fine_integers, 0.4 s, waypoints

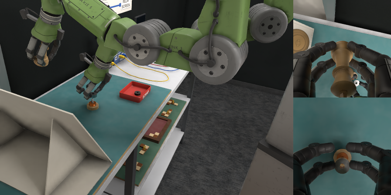R 546 253 874, 39 17 -91, 41 -91 0, 16, tips 18 -19 130, 18 14 129, -18 20 131, -18 -20 130. L 587 397 1033, 39 15 -91, 59 -80 12, 17, tips 19 16 145, 18 -18 146, -18 -19 145, -18 20 146. Base. Camera -225 635 1352, 65 -58 -50, -63 -77 7
54602,25316,87403,-29139,-6324,-6463,1646,1842,-1868,12962,1842,1378,12886,-1842,1965,13056,-1842,-1978,13044,58660,39659,103338,-28880,-9947,-6749,1748,1935,1560,14459,1843,-1788,14560,-1842,-1934,14537,-1842,1999,14595,0,0,0

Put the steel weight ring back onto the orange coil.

55092,25483,86740,-29199,-6164,-6478,1622,1842,-1857,12959,1842,1353,12873,-1842,1483,12834,-1842,-1467,12838,58623,39630,103375,-28884,-9944,-6747,229,1815,1110,14318,1842,-692,14149,-1842,-826,14135,-1842,703,14174,-3,7,-4
